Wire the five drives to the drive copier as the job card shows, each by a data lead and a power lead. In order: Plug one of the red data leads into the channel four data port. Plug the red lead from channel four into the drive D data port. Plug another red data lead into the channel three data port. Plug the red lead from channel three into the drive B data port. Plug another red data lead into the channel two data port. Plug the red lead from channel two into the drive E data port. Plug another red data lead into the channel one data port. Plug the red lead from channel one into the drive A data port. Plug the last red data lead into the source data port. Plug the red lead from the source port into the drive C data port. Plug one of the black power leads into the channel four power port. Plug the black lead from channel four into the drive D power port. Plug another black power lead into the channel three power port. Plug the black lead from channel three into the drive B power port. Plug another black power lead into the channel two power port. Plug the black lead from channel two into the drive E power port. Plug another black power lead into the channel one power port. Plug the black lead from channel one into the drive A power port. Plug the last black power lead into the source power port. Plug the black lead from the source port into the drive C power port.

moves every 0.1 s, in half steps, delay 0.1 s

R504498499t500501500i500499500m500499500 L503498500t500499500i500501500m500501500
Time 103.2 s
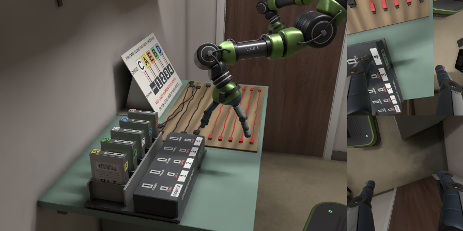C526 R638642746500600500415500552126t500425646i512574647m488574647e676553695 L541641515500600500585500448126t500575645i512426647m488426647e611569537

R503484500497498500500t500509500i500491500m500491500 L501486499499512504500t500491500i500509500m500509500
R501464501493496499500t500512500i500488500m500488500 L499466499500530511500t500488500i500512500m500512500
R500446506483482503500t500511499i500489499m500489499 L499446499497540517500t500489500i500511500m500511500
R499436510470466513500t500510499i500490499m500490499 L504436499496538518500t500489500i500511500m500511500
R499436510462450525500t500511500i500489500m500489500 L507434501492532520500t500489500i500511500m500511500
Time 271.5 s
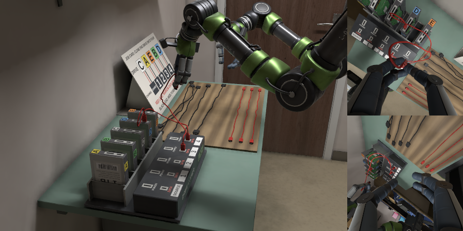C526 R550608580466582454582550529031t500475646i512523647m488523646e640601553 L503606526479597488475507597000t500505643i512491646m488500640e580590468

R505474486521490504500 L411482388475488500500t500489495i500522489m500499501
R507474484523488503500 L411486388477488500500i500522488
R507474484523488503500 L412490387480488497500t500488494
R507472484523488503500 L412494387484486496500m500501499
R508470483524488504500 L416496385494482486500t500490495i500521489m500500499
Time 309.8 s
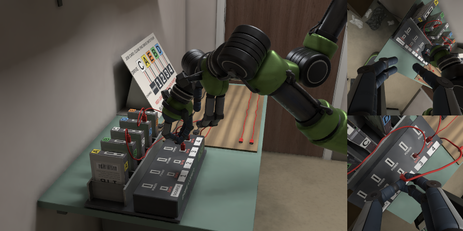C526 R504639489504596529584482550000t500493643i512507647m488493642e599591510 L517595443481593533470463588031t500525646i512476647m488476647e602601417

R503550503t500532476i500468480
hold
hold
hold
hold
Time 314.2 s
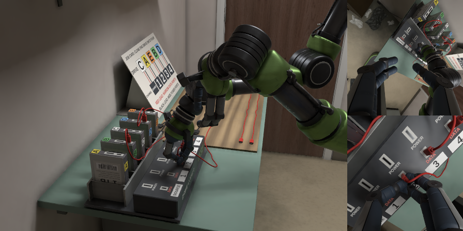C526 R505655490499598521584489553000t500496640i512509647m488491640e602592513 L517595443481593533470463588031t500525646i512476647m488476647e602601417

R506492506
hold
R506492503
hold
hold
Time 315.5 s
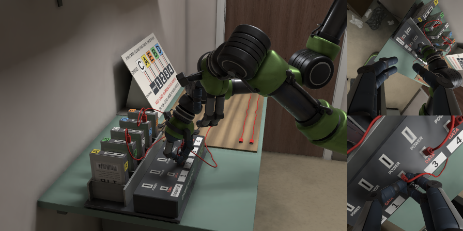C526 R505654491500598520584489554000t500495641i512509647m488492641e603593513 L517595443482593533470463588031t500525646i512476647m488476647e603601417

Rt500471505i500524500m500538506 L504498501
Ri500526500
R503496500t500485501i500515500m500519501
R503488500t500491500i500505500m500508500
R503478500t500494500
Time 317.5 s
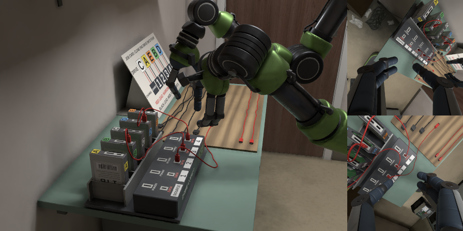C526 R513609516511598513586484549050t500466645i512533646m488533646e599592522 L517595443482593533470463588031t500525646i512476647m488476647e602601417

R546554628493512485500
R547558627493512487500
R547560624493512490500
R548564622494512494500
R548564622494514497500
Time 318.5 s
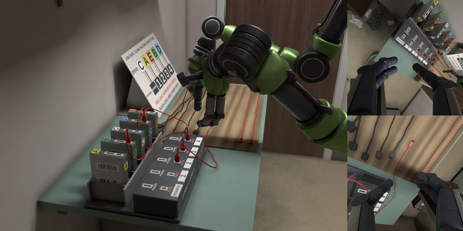C526 R531633563519598501592481534050t500466645i512533646m488533646e613596535 L517595444482593533470463588031t500525646i512476647m488476647e602601417

R554562619503518514500
R557564617506518517500
R557560614509518517500
R554554603509518517500
R548546588510516515500
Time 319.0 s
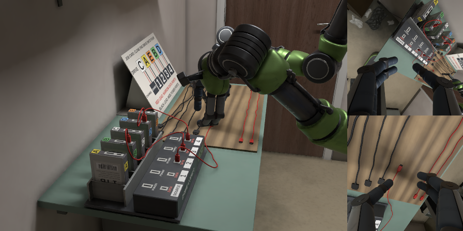C526 R543647589509600501597491521050t500466645i512533646m488533646e622598538 L517595444482593533470463588031t500525646i512476647m488476647e602601417

R532530559
R517516531506506506500
hold
hold
hold
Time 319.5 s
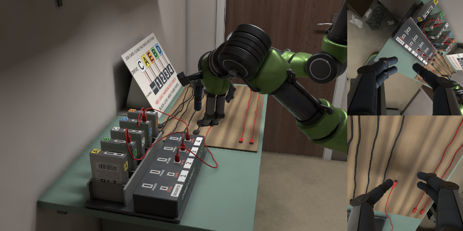C526 R547651597504600504599495516050t500466645i512533646m488533646e625599538 L517595444482593533470463588031t500525646i512476647m488476647e602601417

hold
hold
hold
R503498497 L501500496
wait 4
R486510475499506501500t500504500i500496500m500496500
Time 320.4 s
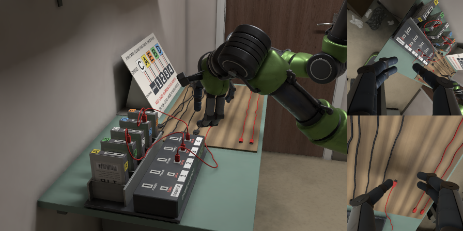C526 R547651597504600505599495516050t500466645i512533646m488533646e625599538 L517595443481593533470463588031t500525646i512476647m488476647e602601417

R468524452499514501500t500505500i500495500m500495500
R455534431500518500500t500505500i500495500
R454534430500520500500t500505500i500495500m500495500
R467524445t500505500i500495500m500495500
R483514469t500505499i500496499m500496499
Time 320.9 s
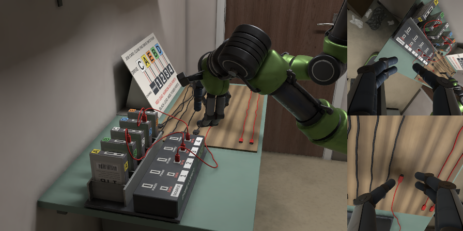C526 R541656588505600504600495508039t500471645i512528647m488528646e625599535 L517595443481593533470463588031t500525646i512476647m488476647e602601417

Rt500517495i500487497m500487497
Rt500505499i500496499m500496499
Rt500496501i500502501m500502501
Rt500491503m500506502
Rt500502501i500488501m500496501
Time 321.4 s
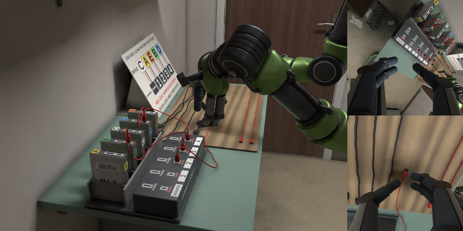C526 R538658584504600503600495504022t500480644i512520645m488520645e625599534 L517595443481593533470463588031t500525646i512476647m488476647e602601417

Rt500506501
hold
Rm500498500
hold
hold
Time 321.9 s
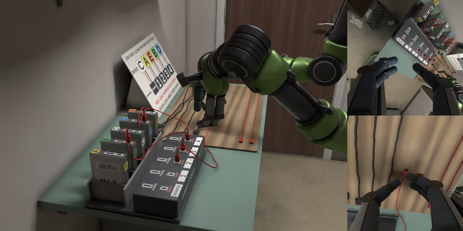C526 R538658584504600503600496504013t500483646i512509646m488516646e625599534 L517595443482593533470463588031t500525646i512476647m488476647e602601417

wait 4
R503512500
R503528500
R503540500
R503544500
R501540501
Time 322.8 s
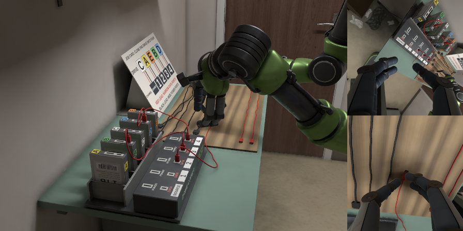C526 R538662585504600503600495504012t500483646i512508646m488517646e625599535 L517595443481593533470463588031t500525646i512476647m488476647e602601417

R503536500
R501528499
R501520499
R501514499
R501512499
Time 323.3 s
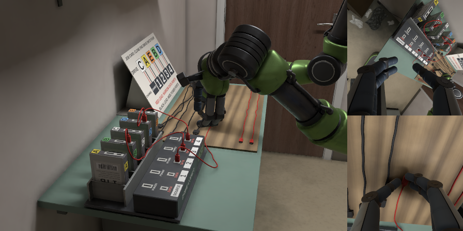C526 R538669585504600503600495504012t500483646i512508646m488517646e624599535 L517595443481593533470463588031t500525646i512476647m488476647e602601417

hold
Ri500500501
Ri500500502
hold
Ri500500502
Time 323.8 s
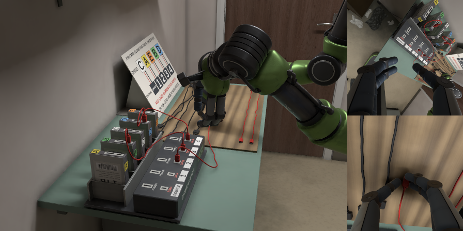C526 R538669585504600504600496504012t500483646i512508647m488517646e624599535 L517595443481593533470463588031t500525646i512476647m488476647e602601417

hold
R503506497i500501501
Rt500506500m500495500
Ri500501500
hold
Rt500503500i500502500m500496500
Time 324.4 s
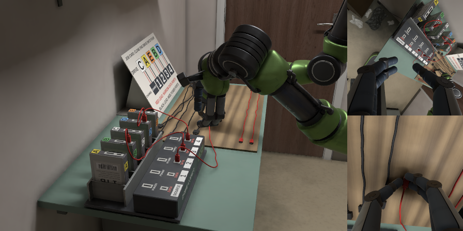C526 R538669585504600504600496504006t500487646i512508647m488514647e624599535 L517595443481593533470463588031t500525646i512476647m488476647e602601417

Rt500504499m500494500
Rt500505498i500501500m500492499
Rt500506498m500491498
Rt500507497i500500501m500490496
Rt500508497i500499502m500489495
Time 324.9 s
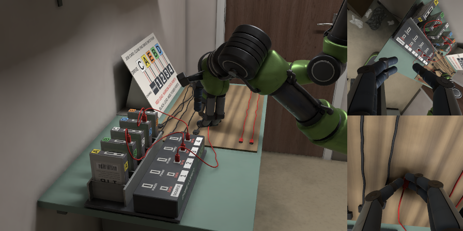C526 R538669585504600504600496504005t500488646i512509646m488512648e624599535 L517595443481593533470463588031t500525646i512476647m488476647e602601417

hold
hold
hold
hold
R503500497t500501500i500500499m500499499
R503494497t500502499i500501499m500498498
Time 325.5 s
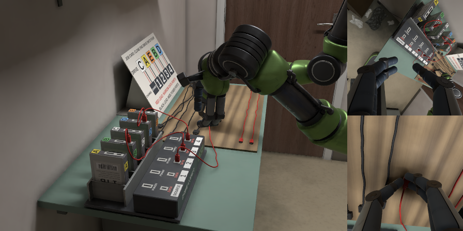C526 R538669585504600504600495504004t500488646i512508647m488512647e624599535 L517595443481593533470463588031t500525646i512476647m488476647e602601417

R503488497m500497497
R501480499t500504498m500495497
R501472499t500505498m500492497
R503464500t500505498i500500501m500491498
R503458500
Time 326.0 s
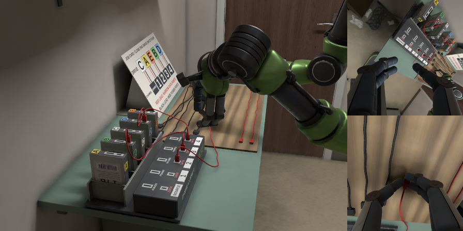C526 R538666585504600504600496504005t500489645i512508646m488513646e624599535 L517595443482593533470463588031t500525646i512476647m488476647e602601417

R503458500
R501470499
hold
hold
hold
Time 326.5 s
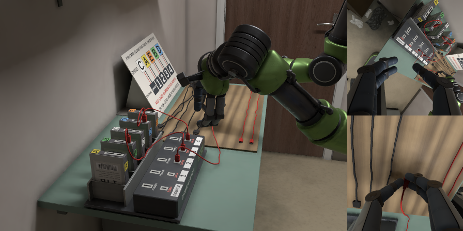C526 R538660585504600503600496504005t500489645i512508647m488513647e625599534 L517595443482593533470463588031t500525646i512476647m488476647e602601417

hold
R501464499 L508502538501506493500
R501434499499500501500 L515504576503510486500
R501414493494500506500 L521508613504514482500
R503414486489500509500 L526508628503516480500
R505424477482500513500 L530508635504516482500
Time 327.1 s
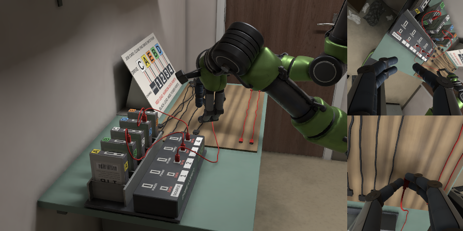C526 R538652584503600503600497504005t500489645i512508647m488513647e625599534 L519596453489593534472464589032t500525646i512476647m488476647e600600418

R504432470476500516500 L533508638503514483500
R505442466471498519500 L534508640503512486500
R505448463469498520500 L536508638501512487500
R505452460468496522500 L536508638500510492500
R507454459468496524500 L536506638500510494500
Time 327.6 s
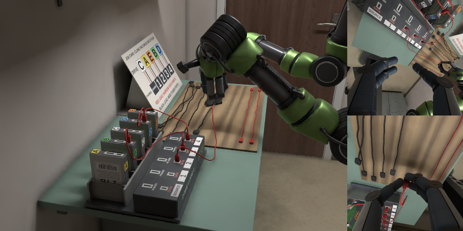C526 R538639578492599487600509505005t500489645i512508647m488513647e627600534 L525598481503594535477466591032t500525646i512476647m488476647e596600422

R505456457468494524500 L539506638501508499500
R508456457466494526500 L540506637501506501500
R509456456466494526500 L543506637501504504500
R509456456466494526500 L543504637502504510500
R509454456468494527500 L543504637502504513500
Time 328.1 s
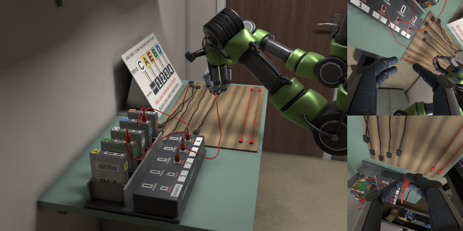C526 R539630569477591465596526504005t500489645i512508647m488513647e631600532 L532600509507594534481468593032t500525646i512476647m488476647e592598431

R509454456468494527500 L544504635503504517500
R511456457468496527500 L543504631503502520500
R509458459469496526500 L543502625505502521500
R511462463473496522500 L540502608505502521500
R508470469478496517500 L534500589506502520500
